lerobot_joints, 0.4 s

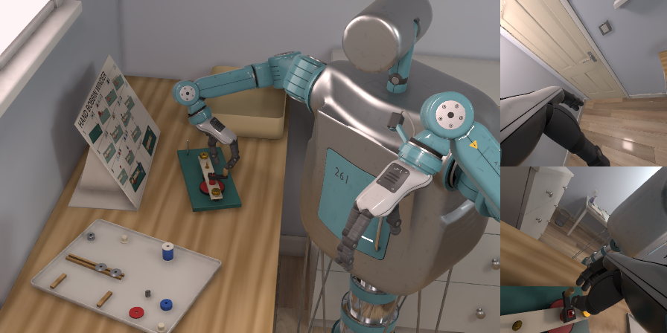R joints -55 46 53 104 93 -110 -134, 78 -512 106, -2 1 -100, -42 91 1, 19, tips 15 30 125, 24 64 125, 6 64 126. L joints 107 55 -51 116 84 -111 54, 426 267 504, 0 0 -100, -100 0 0, 96, tips 15 12 123, 21 -106 124, 4 -106 125. Torso joints 343. Base. Camera 1133 766 1188, -56 -62 -55, -76 65 5
{"right_j1.pos": -54.8, "right_j2.pos": 45.8, "right_j3.pos": 53.5, "right_j4.pos": 103.6, "right_j5.pos": 92.5, "right_j6.pos": -109.6, "right_j7.pos": -134.2, "right_grip.pos": 20, "right_thumb_x.pos": 14.7, "right_thumb_y.pos": 29.7, "right_thumb_z.pos": 124.6, "right_index_x.pos": 23.5, "right_index_y.pos": 64.3, "right_index_z.pos": 125.3, "right_middle_x.pos": 6.2, "right_middle_y.pos": 64.0, "right_middle_z.pos": 125.6, "left_j1.pos": 106.6, "left_j2.pos": 55.5, "left_j3.pos": -51.5, "left_j4.pos": 115.6, "left_j5.pos": 83.6, "left_j6.pos": -110.9, "left_j7.pos": 54.0, "left_grip.pos": 100, "left_thumb_x.pos": 15.2, "left_thumb_y.pos": 12.0, "left_thumb_z.pos": 123.1, "left_index_x.pos": 21.2, "left_index_y.pos": -105.7, "left_index_z.pos": 124.2, "left_middle_x.pos": 4.1, "left_middle_y.pos": -106.2, "left_middle_z.pos": 125.3, "t1.pos": 342.7, "forward.pos": 0.0, "left.pos": 0.0, "turn_left.pos": 0.0}

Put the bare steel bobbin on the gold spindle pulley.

{"right_j1.pos": -54.6, "right_j2.pos": 46.3, "right_j3.pos": 53.7, "right_j4.pos": 103.6, "right_j5.pos": 93.0, "right_j6.pos": -110.0, "right_j7.pos": -133.7, "right_grip.pos": 20, "right_thumb_x.pos": 14.9, "right_thumb_y.pos": 29.1, "right_thumb_z.pos": 124.3, "right_index_x.pos": 23.4, "right_index_y.pos": 65.0, "right_index_z.pos": 125.0, "right_middle_x.pos": 6.2, "right_middle_y.pos": 63.9, "right_middle_z.pos": 125.6, "left_j1.pos": 106.6, "left_j2.pos": 55.5, "left_j3.pos": -51.5, "left_j4.pos": 115.6, "left_j5.pos": 83.6, "left_j6.pos": -110.9, "left_j7.pos": 54.0, "left_grip.pos": 100, "left_thumb_x.pos": 15.2, "left_thumb_y.pos": 12.0, "left_thumb_z.pos": 123.1, "left_index_x.pos": 21.2, "left_index_y.pos": -105.7, "left_index_z.pos": 124.2, "left_middle_x.pos": 4.1, "left_middle_y.pos": -106.2, "left_middle_z.pos": 125.3, "t1.pos": 342.7, "forward.pos": 0.0, "left.pos": 0.0, "turn_left.pos": 0.0}
